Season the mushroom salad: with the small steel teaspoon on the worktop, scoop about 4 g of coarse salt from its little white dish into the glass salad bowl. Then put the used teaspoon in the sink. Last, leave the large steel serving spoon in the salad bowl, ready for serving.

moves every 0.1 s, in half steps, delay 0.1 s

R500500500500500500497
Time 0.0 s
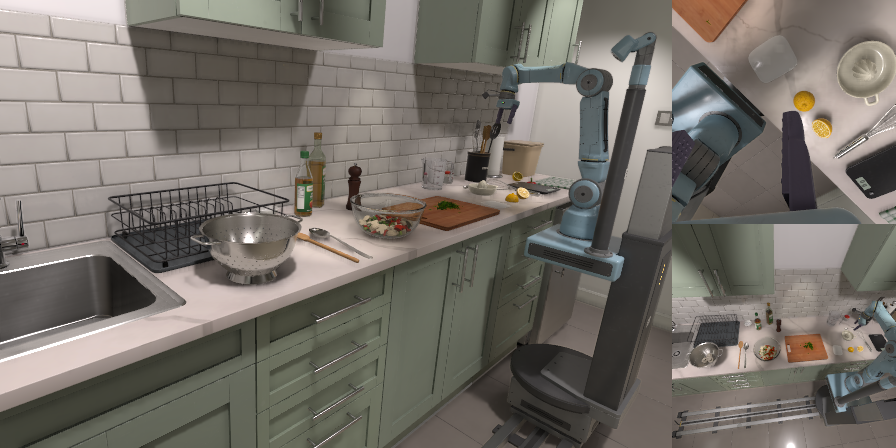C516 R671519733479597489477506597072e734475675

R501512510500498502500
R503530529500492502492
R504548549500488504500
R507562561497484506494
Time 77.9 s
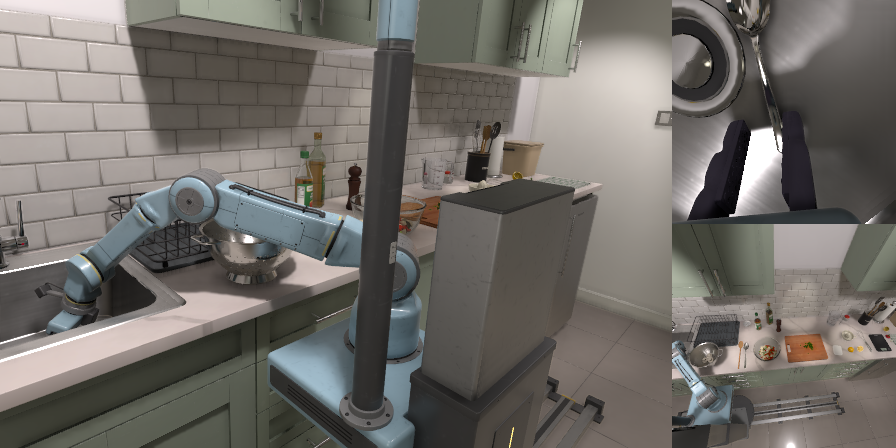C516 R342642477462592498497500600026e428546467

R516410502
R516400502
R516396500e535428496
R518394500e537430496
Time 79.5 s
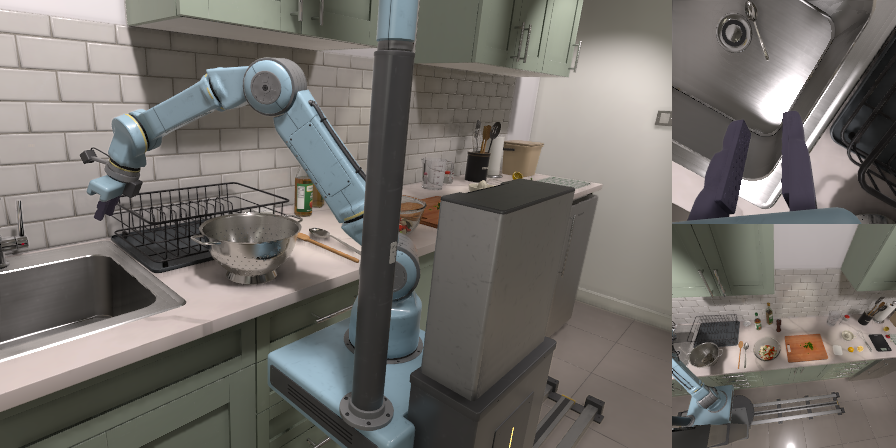C516 R371566487457590506511498599026e468492464

R590500555503518506500
R590500553503518506500
R592500554503516506500
R594500556501516506500
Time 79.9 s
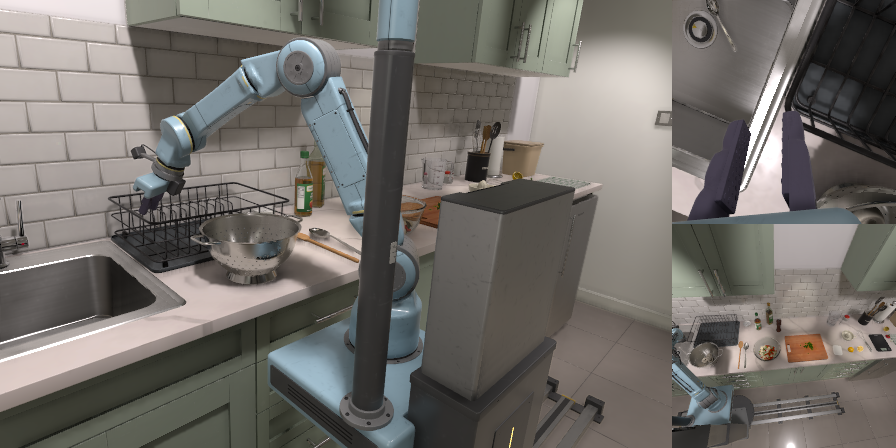C516 R391565499453587514524497597026e483483464

R592500556501518504500
R590500555503518504500
R592500554503516506500
R594500556503516506500
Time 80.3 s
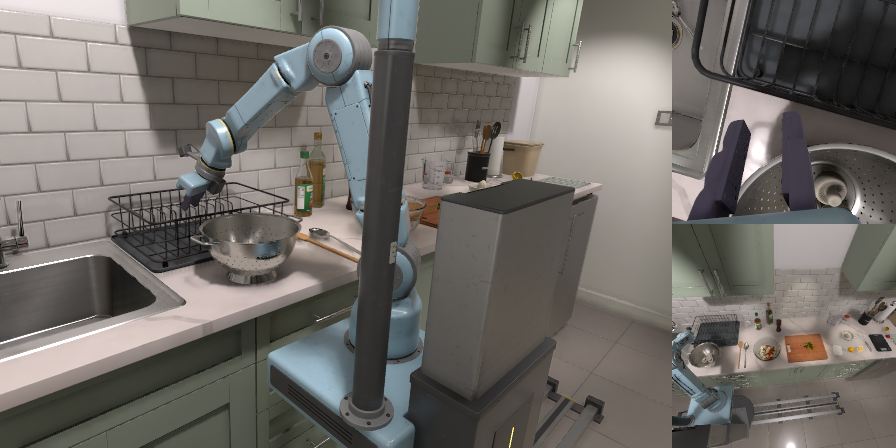C516 R411565511452585522536496593026e496479465

R592500556503518506500
R592500556503518506500
R594498556503518506500
R594500556503516506500
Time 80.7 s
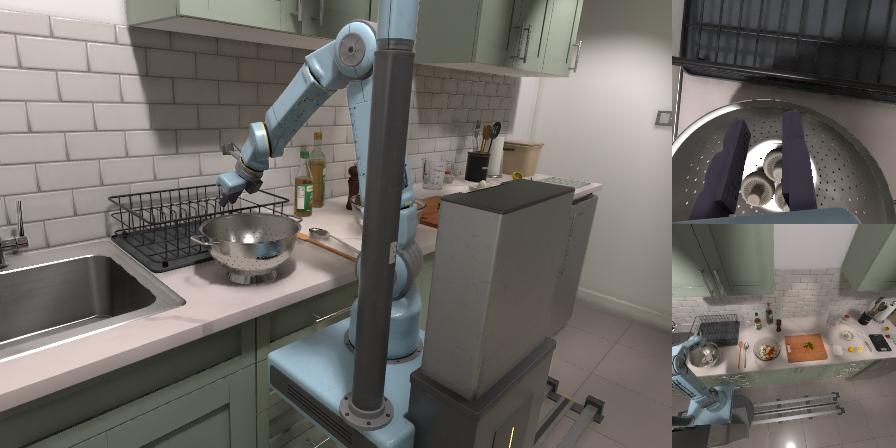C516 R432565523451581530548497588026e508476465

R592502556503516506500
R592504556503516506500
R588506551501516504500
R583514548501514504500
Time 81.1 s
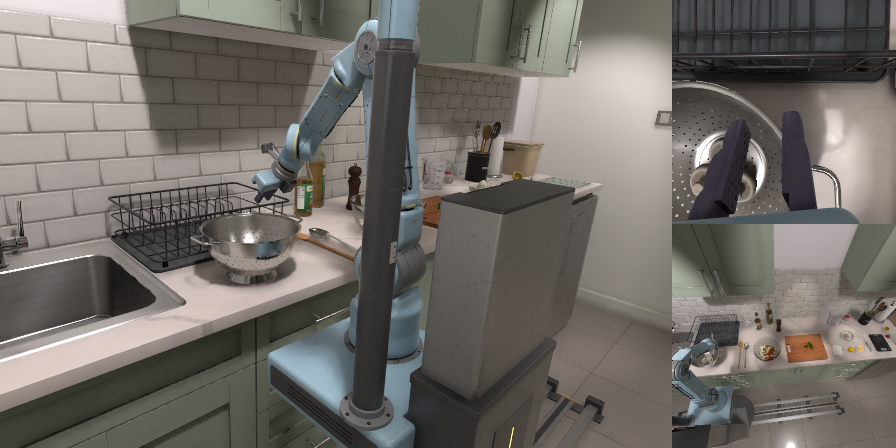C516 R452565536451578538559498581026e516475464

R573524543503512504500
R564532540503510504500
R564540538502508502500
R564548538502508502503
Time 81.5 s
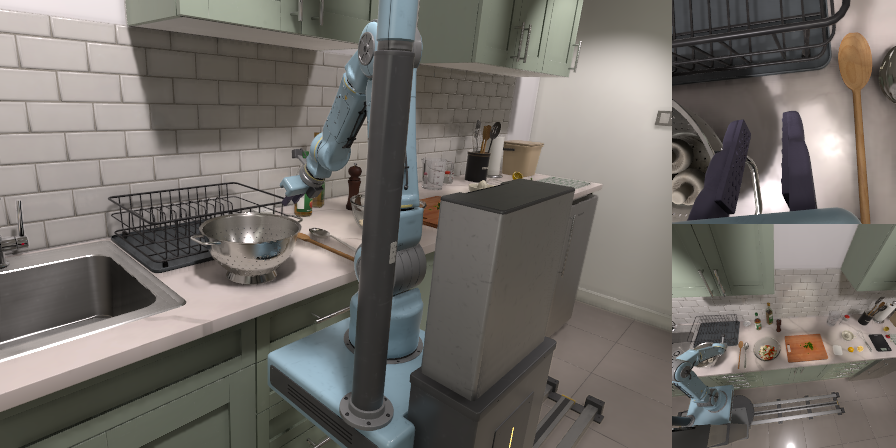C516 R469570545452576544566499575026e517475468

R566554538502508502500
R572556541502508502503e487516571
R570554541502508502500
R560546536502506502500
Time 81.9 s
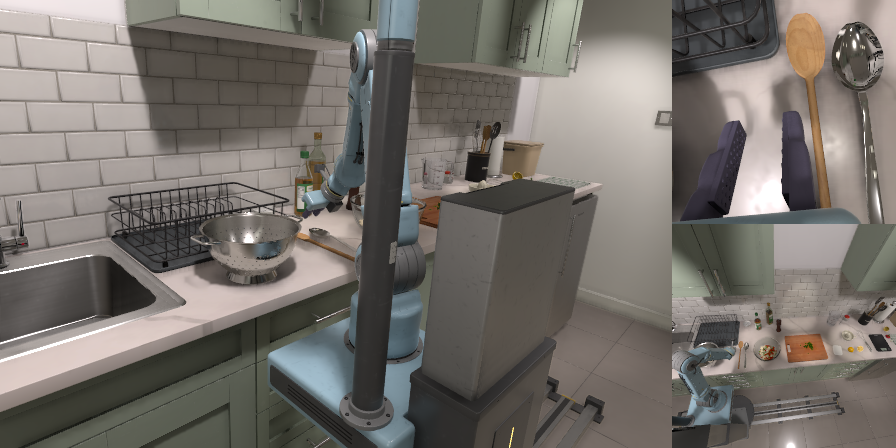C516 R484581554453574548571500570030e514478480

R541532523502504502500
R524520515
R511510505
hold
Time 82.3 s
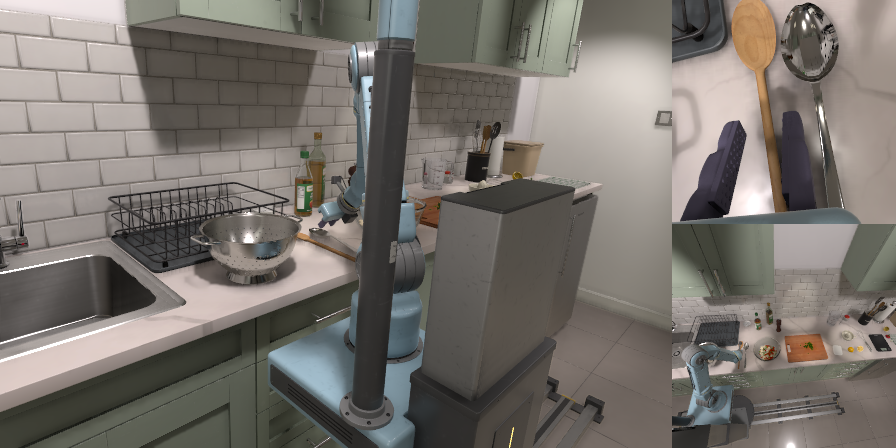C516 R493589560453573550573500568030e512482492

R500498500500502500500
hold
R500500500
R502502500
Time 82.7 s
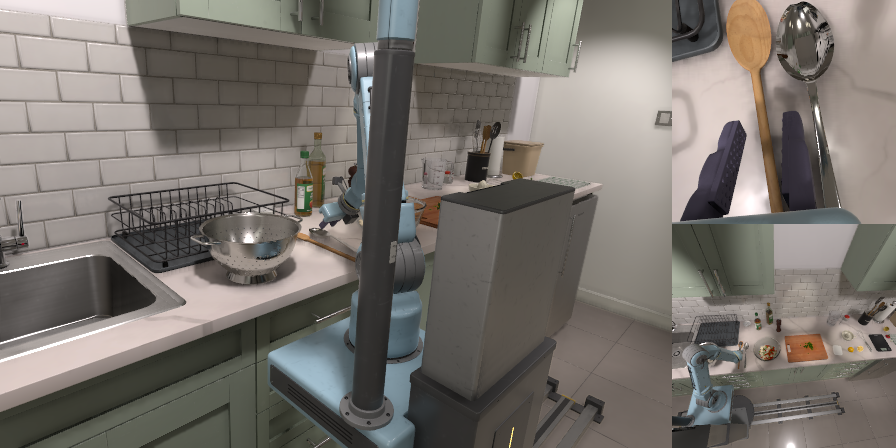C516 R494589560454573550574500567030e512482492

R510512503498500498500
R521524507
R531534510496500498500
R535540512495500495497
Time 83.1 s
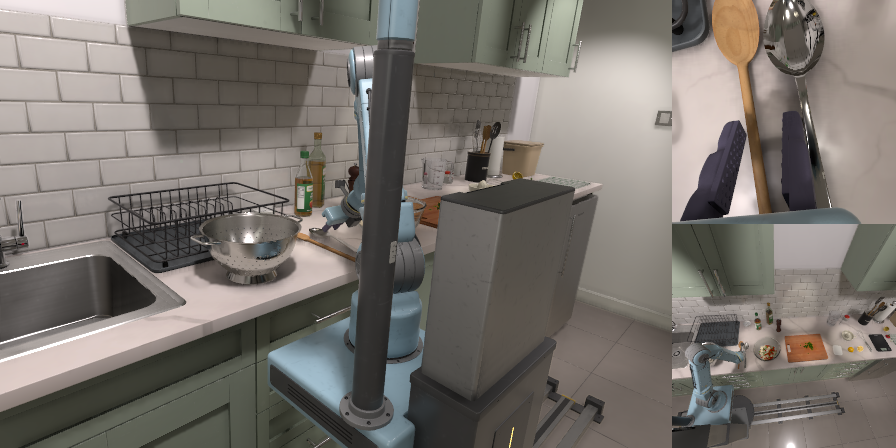C516 R497593561455574550574500567030e512483495

R531540512
R522536505498500498500
R510528501
R500520498
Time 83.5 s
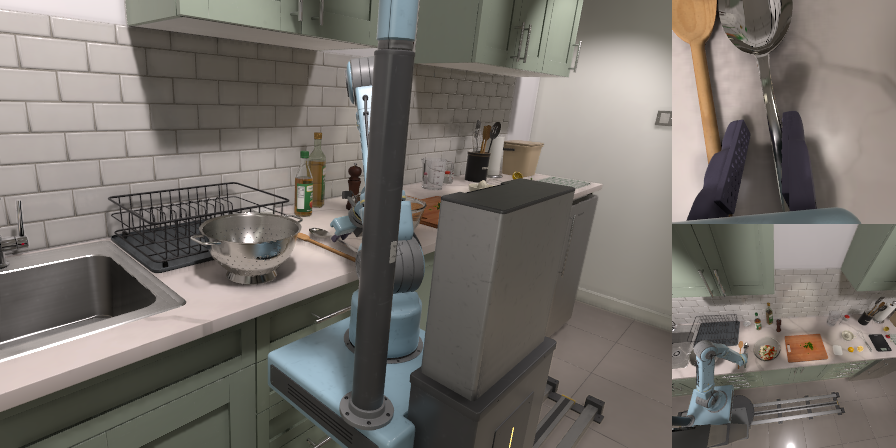C516 R503601563457576548574500567027e512488504

R496512498
R496506498500500500474
R498502498
R498500498
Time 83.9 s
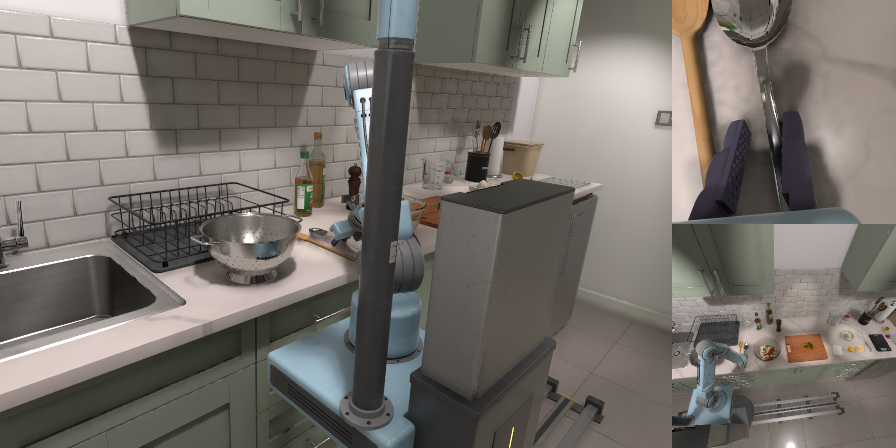C516 R502603562457576548574500567022e511489507

hold
hold
hold
R502482500
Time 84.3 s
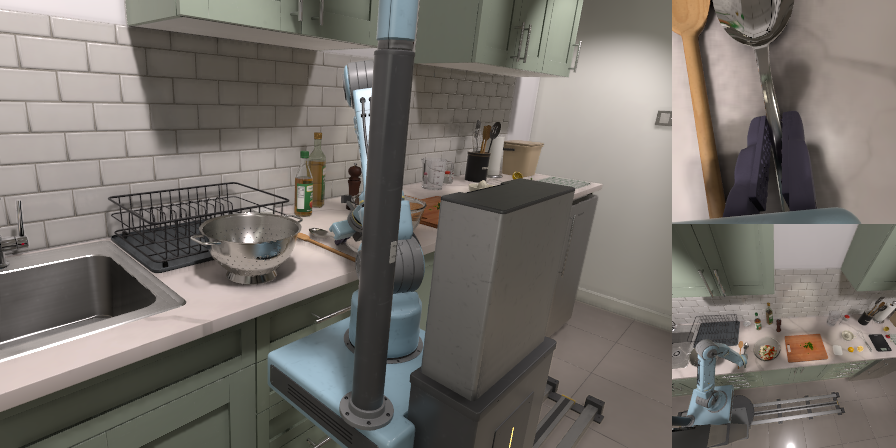C516 R502603562457576548574500567010e511489507

R504460500
R506436501500502500500
R510420503498504500500
R514406504498504500500
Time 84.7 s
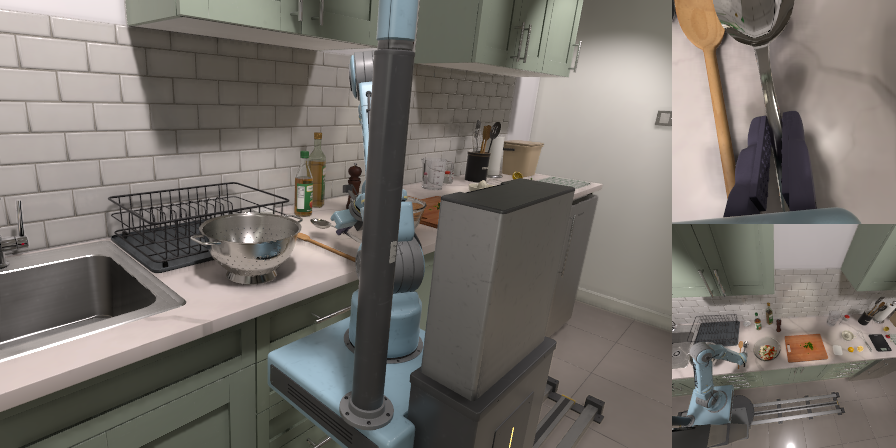C516 R503593562457577548575500567010e513485499

R520402504498506500500
R531412510498510498500
R546428516496514498500
R570452523492518497500
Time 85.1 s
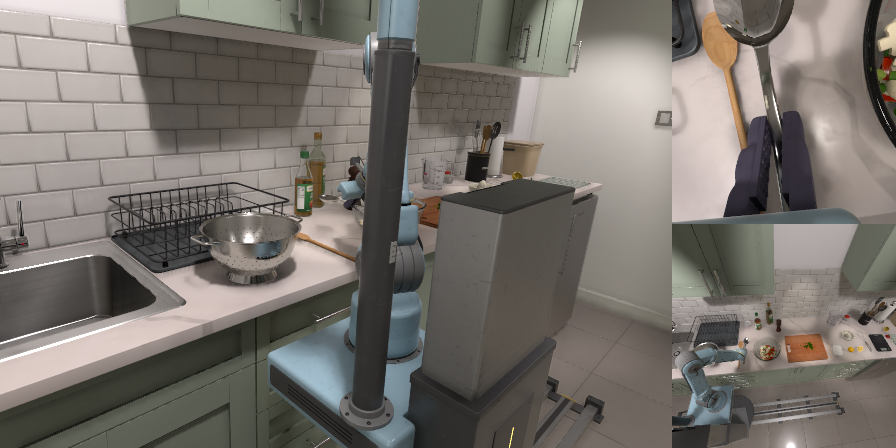C516 R509573564461578549578500562010e519478481

R587472527493522495500
R597488530491526495500
R597496530489528495500
R593504532487524492500
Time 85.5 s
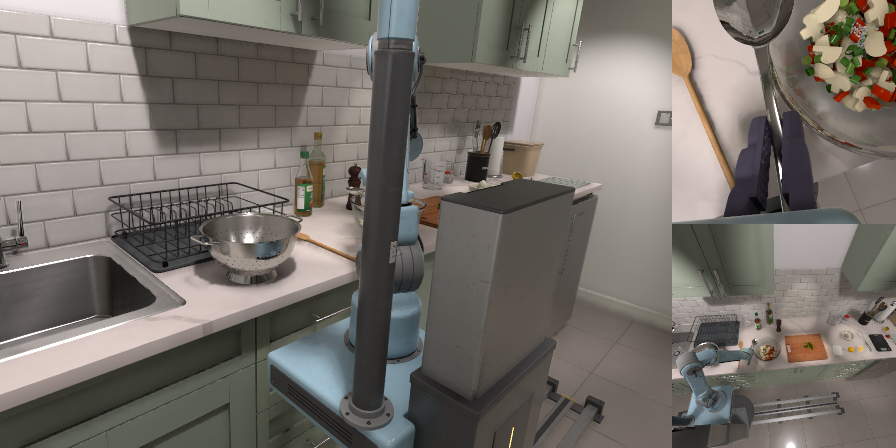C516 R528568570472583549588501547010e521477481

R577510528483520492500
R559518525477514489500
R541524523473510489500
R528530520473506489500
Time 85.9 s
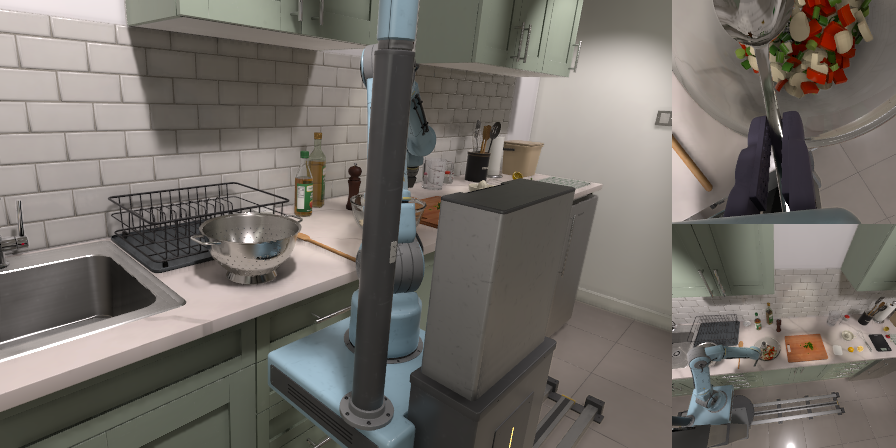C516 R544570576485591539594501535010e520481492

R519534512477504491500
R509534507485502494500
R504534502491500495500
R500528500494500497500
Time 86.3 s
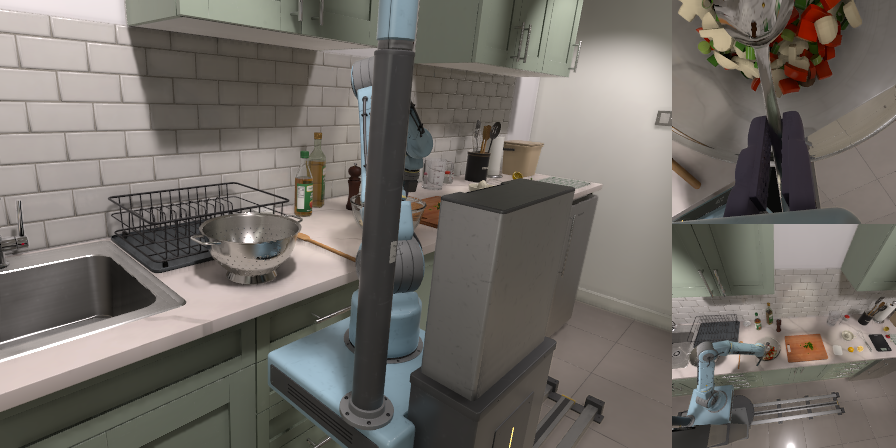C516 R547578578491597524595500533010e516487504

R500522500
R500512500
R500508500
R500504500498500500500
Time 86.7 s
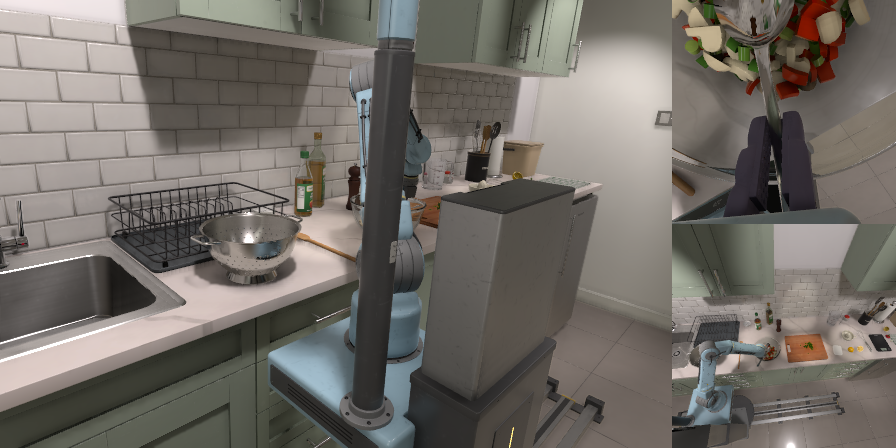C516 R547582579492597523595500533010e515489507

hold
hold
hold
hold
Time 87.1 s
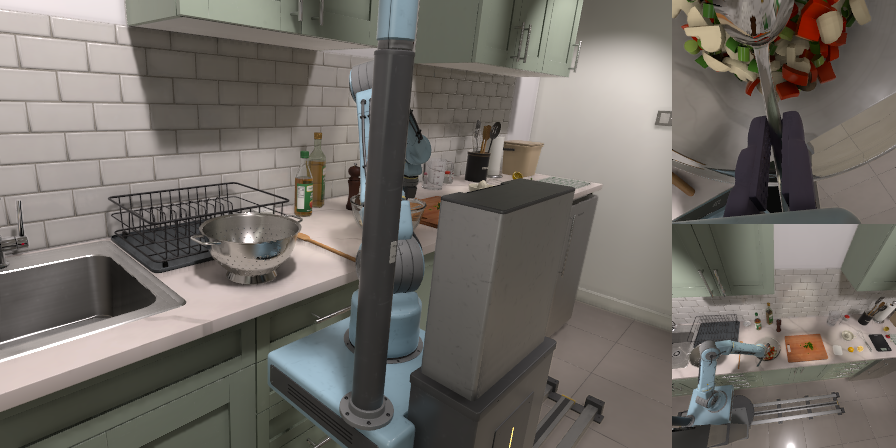C516 R547582578492597523595500533010e515489508

hold
hold
hold
hold
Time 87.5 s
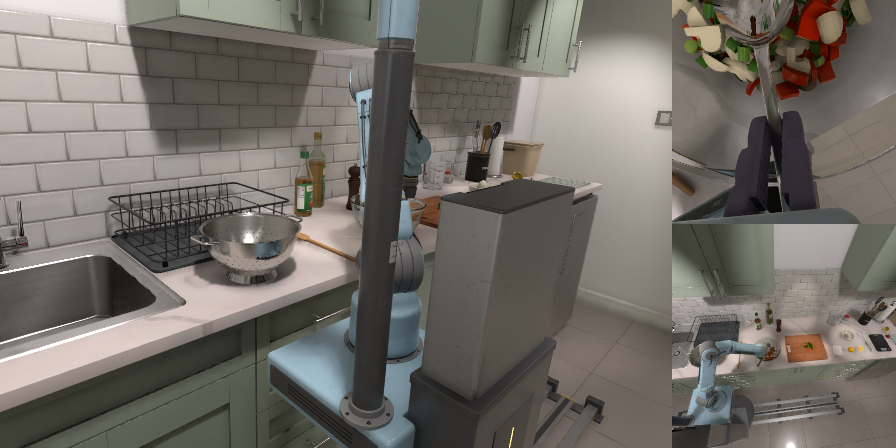C516 R547582578492597523595500533010e515489508

R502500500500500500520
hold
R504500500
hold
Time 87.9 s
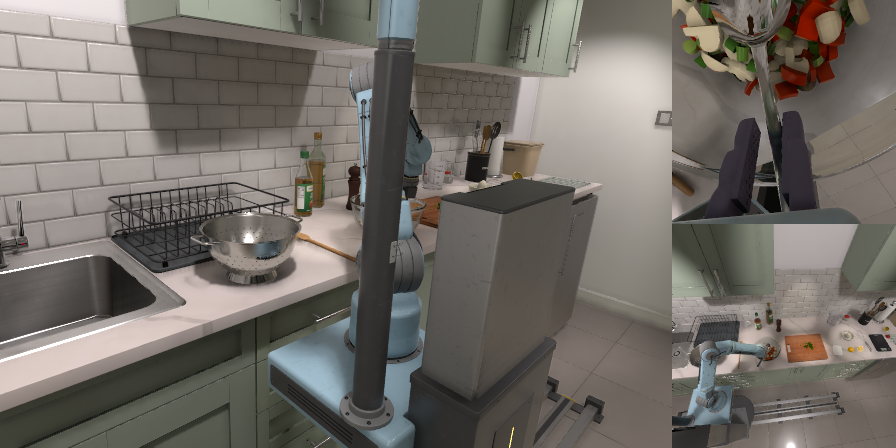C516 R548582579492597523595500533025e515489508

R504498500
R502492500
R502482500
R502468498
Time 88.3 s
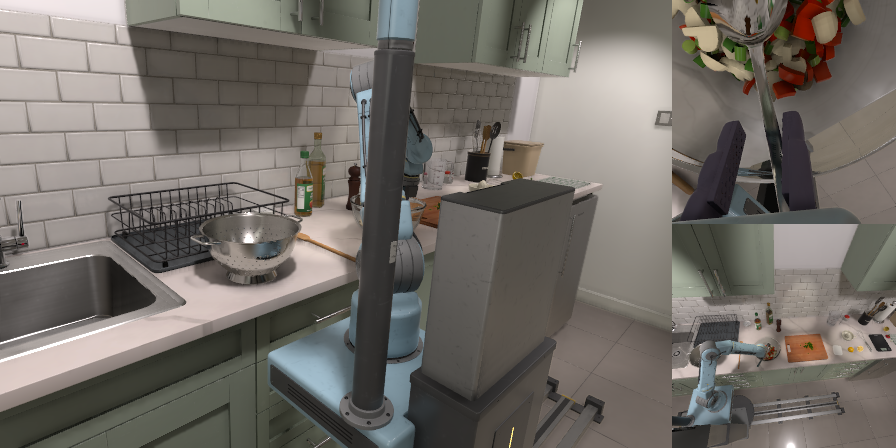C516 R548581579492597523595500533030e515489508

R501448492
R500432486
R500424482506500501500
R502424482514502504500
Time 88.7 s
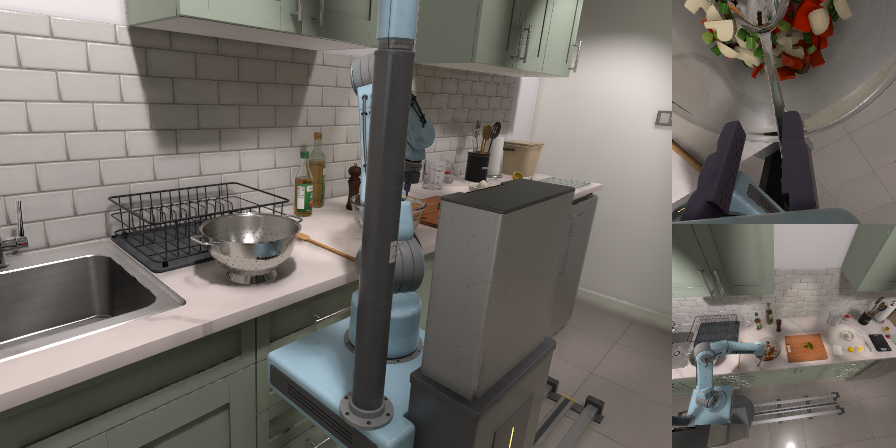C516 R548569577492597523595500533030e516486502

R504426480521500509500
R504432482527500509500
R506434485529500510500
R506440487527500509500
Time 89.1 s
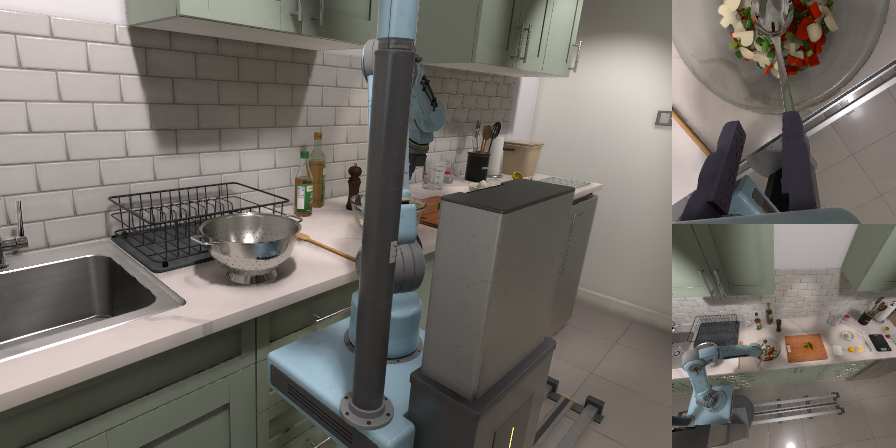C516 R549553573487591540595500532030e520479486

R505456491519500506500
R501472492512500503500
R500486498506500503500
hold
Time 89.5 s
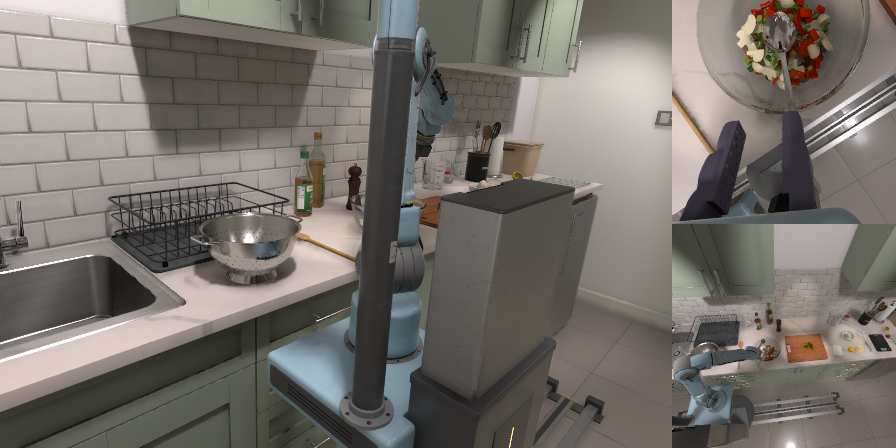C516 R550544571483584551595500532030e524476475

hold
hold
hold
hold
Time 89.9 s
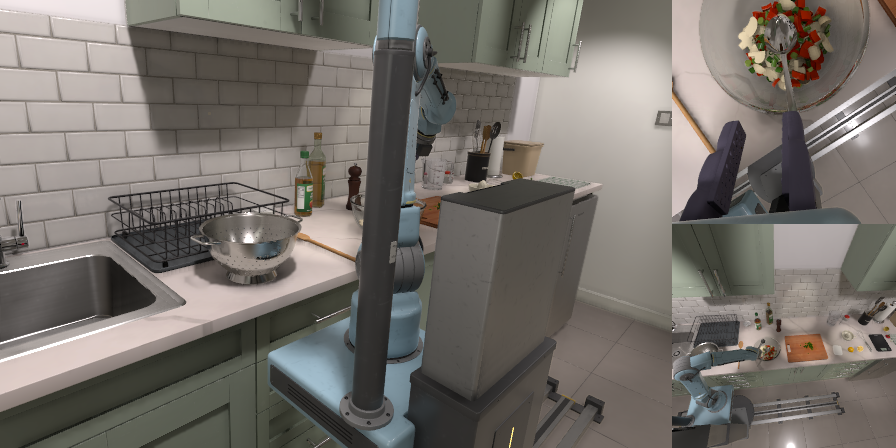C516 R550544571482584551595501532030e524476475

hold
hold
hold
hold
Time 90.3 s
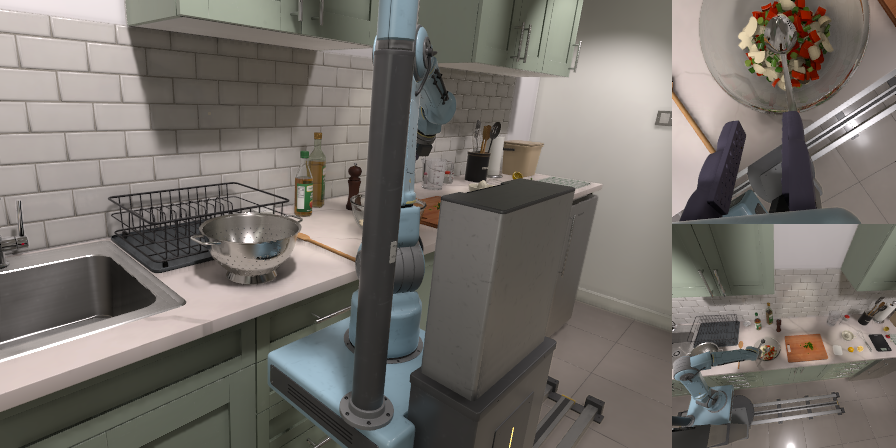C516 R550544571482584551595500532030e524476475

hold
hold
hold
hold
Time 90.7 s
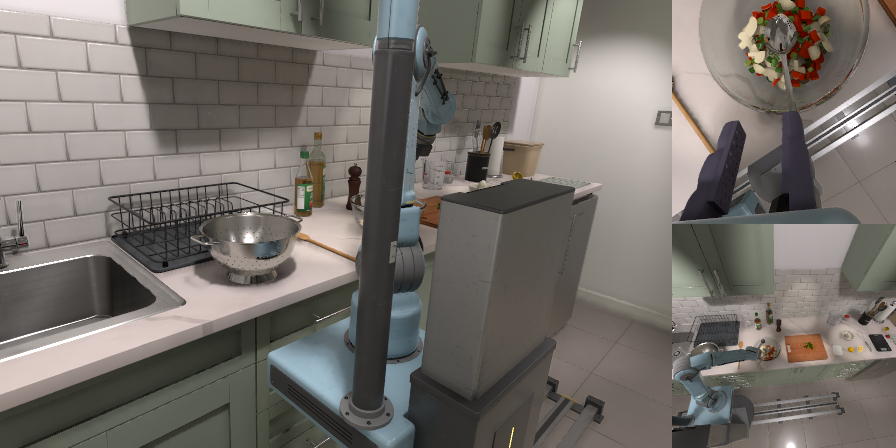C516 R550544571482584551595500532030e524476475

done
